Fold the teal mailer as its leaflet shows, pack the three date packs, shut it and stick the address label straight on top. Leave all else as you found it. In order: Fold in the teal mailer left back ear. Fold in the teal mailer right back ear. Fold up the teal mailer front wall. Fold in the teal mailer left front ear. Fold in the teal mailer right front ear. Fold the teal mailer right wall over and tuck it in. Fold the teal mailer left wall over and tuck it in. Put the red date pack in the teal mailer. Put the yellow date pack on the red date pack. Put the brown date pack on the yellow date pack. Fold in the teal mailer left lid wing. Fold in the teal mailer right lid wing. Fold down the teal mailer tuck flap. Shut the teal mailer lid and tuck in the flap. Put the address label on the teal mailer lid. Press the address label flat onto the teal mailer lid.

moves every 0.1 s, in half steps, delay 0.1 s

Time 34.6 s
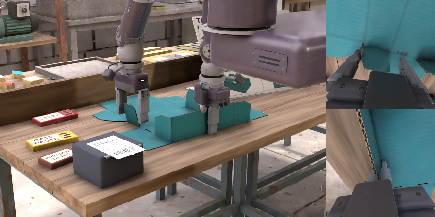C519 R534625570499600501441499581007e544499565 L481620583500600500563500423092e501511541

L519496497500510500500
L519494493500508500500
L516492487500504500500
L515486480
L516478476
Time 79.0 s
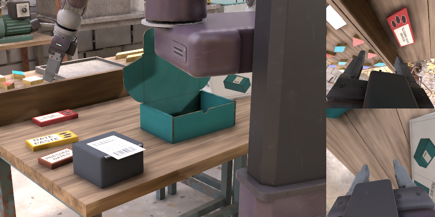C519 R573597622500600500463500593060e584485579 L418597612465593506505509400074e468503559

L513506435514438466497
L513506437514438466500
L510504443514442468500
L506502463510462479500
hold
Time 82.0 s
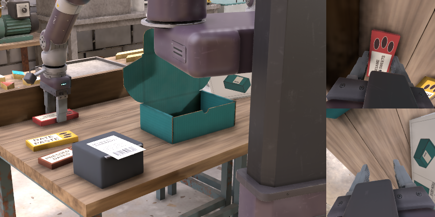C519 R573597622500600500463500593060e584485580 L423623599494600507565509424056e459519554

L507418493
L507418493
L507424493
L505450495
L503478496
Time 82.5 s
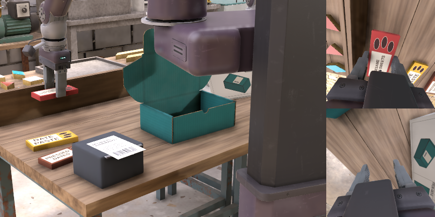C519 R573597622500600500463500593060e584485579 L424604598493600507565509424056e461501552

hold
hold
B500499501
B496495510
B489487526
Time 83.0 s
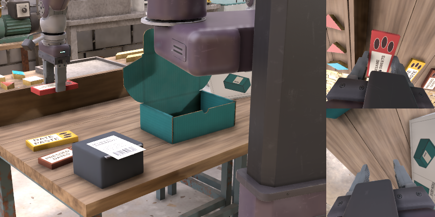C519 R573597622500600500463500593060e584485579 L424601597494600506565509424056e461499552

B482479544
L507492493502500500500 B477472557
B475468564
L504496499 B475467564
B478471557
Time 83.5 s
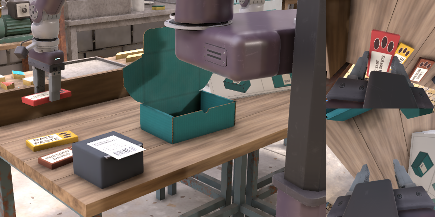C519 R567597618500600501449499586060e584485578 L424601570493600506576509435056e468499531

B483479544
B490488527
hold
hold
hold
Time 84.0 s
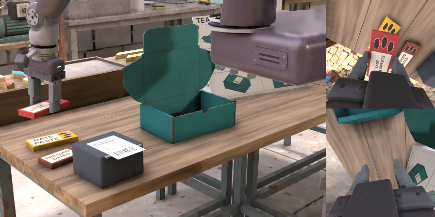C519 R562597615500600500438500578060e584486578 L427601548492600505584509446056e475500515

hold
hold
hold
hold
hold
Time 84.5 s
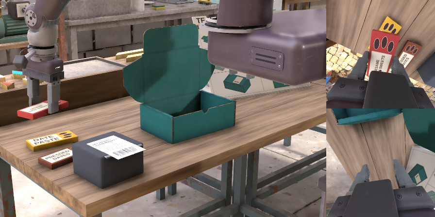C519 R562597615500600501438500578060e584485577 L427601548492600505584509446056e475499515

hold
hold
L555496499500506500500
L609496500498512498500
L638496501496514497500
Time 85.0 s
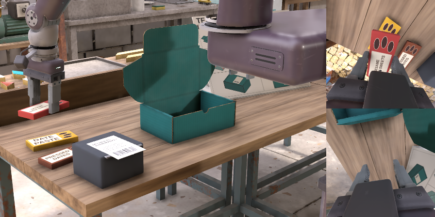C519 R562597615500600500438500578060e584485577 L430601549493600505583509445056e477497516

L638496501497514495500
L635498503497514495500
L631500506497514495500
L625500515497514495500
L622500525499514496500
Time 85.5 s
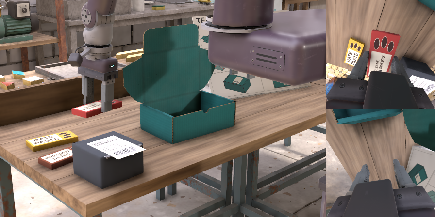C519 R562597615500600500438500578060e584485577 L464601549495600503576506435056e493485520

L613500537499512496500
L607500549499512496500
L602500560499512496500
L599502565499512496500
L596500569499512496500
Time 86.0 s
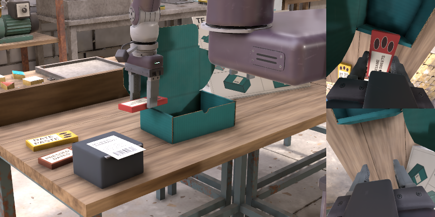C519 R562597615500600500438500578060e584485577 L492602559497600502568503427056e509483528

L594502569499514496500
L589508564498512498500
L580520556500510498500
L558546542500506498500
L536572524
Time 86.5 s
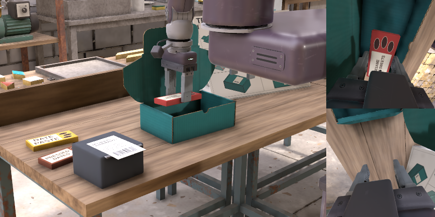C519 R562597615500600500438500578060e584485577 L515604576499600500560501420056e522488538

L522586514
L515582509502502498500
L508562503
L502538500502500500512
L500518498
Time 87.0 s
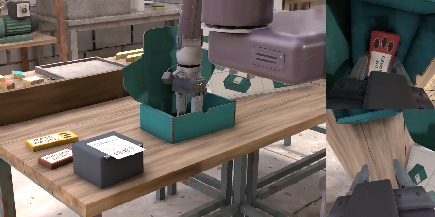C519 R562597615500600500438500578060e584485577 L521623580500600499558499419056e525506544

hold
hold
L500490498
L500454498
L498412498
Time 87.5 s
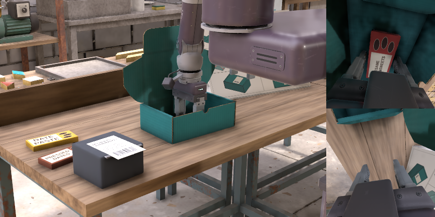C519 R562597615500600500438500578060e584485577 L521625580500600500559500419068e525508544

L495390495500500500503
L486394486500500500504e496416465
L457428464
L424466443498500500503
L405490427
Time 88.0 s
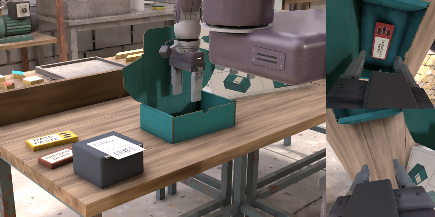C519 R562597615500600500438500578060e584485577 L517603577499600501559501419072e524488537

L398494420
L396492418
L396492420500500500504
L393492427
L389494439
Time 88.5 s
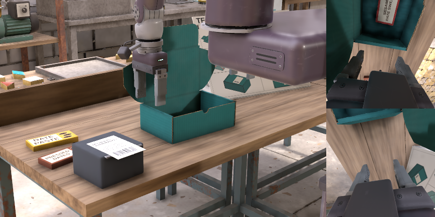C519 R562597615500600500438500578060e584485577 L491600559501600501559500419079e507483527

L384496454
L381496470
L377496483
L373498493
L370498498500502502500
